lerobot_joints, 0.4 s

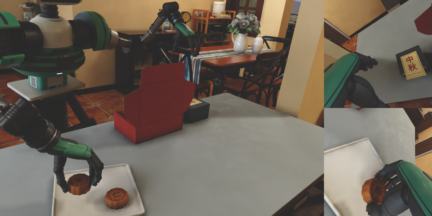R joints 98 53 -105 62 133 -57 -84, 617 -322 72, 18 -5 -98, 27 96 0, 51, tips 15 14 124, 21 81 126, 4 80 125, -12 76 122, -27 77 109. L joints 13 69 33 114 73 -97 11, 426 448 276, 0 0 -100, -100 0 0, 96, tips 15 12 123, 21 -106 124, 4 -106 125, -13 -107 122, -28 -104 102. Torso joints 240. Base. Camera 1080 -643 503, -53 76 -38, 80 59 6
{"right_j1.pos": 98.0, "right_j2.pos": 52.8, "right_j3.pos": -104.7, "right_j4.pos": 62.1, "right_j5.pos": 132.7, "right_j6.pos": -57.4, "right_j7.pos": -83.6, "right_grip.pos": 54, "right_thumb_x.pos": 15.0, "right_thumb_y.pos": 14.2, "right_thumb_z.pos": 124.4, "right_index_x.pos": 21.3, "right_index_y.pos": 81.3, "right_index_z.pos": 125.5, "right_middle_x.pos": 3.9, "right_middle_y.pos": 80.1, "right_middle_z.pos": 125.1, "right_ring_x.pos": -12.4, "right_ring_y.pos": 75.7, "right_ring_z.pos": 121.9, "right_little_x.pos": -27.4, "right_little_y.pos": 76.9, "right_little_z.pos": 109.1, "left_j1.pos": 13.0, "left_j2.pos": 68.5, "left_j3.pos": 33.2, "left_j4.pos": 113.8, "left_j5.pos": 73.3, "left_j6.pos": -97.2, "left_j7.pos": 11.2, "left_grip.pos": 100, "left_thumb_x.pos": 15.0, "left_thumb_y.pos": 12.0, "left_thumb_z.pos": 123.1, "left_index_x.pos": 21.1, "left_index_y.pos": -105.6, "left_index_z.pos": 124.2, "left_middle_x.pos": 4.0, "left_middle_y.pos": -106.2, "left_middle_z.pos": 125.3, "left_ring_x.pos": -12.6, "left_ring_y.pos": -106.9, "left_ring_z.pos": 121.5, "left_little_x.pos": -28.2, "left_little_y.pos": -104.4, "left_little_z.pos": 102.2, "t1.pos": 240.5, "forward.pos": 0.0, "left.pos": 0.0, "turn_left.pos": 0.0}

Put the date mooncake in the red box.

{"right_j1.pos": 108.0, "right_j2.pos": 63.2, "right_j3.pos": -111.5, "right_j4.pos": 92.5, "right_j5.pos": 121.7, "right_j6.pos": -47.6, "right_j7.pos": -63.2, "right_grip.pos": 38, "right_thumb_x.pos": 16.0, "right_thumb_y.pos": 25.1, "right_thumb_z.pos": 123.4, "right_index_x.pos": 21.1, "right_index_y.pos": 74.3, "right_index_z.pos": 125.1, "right_middle_x.pos": 3.9, "right_middle_y.pos": 77.1, "right_middle_z.pos": 124.7, "right_ring_x.pos": -12.4, "right_ring_y.pos": 75.5, "right_ring_z.pos": 121.9, "right_little_x.pos": -27.3, "right_little_y.pos": 76.7, "right_little_z.pos": 109.1, "left_j1.pos": 13.3, "left_j2.pos": 68.7, "left_j3.pos": 33.4, "left_j4.pos": 113.8, "left_j5.pos": 73.5, "left_j6.pos": -97.4, "left_j7.pos": 11.2, "left_grip.pos": 100, "left_thumb_x.pos": 15.0, "left_thumb_y.pos": 12.0, "left_thumb_z.pos": 123.1, "left_index_x.pos": 21.1, "left_index_y.pos": -105.6, "left_index_z.pos": 124.2, "left_middle_x.pos": 4.0, "left_middle_y.pos": -106.2, "left_middle_z.pos": 125.3, "left_ring_x.pos": -12.6, "left_ring_y.pos": -106.9, "left_ring_z.pos": 121.5, "left_little_x.pos": -28.2, "left_little_y.pos": -104.4, "left_little_z.pos": 102.2, "t1.pos": 238.5, "forward.pos": 0.0, "left.pos": 0.0, "turn_left.pos": 0.0}
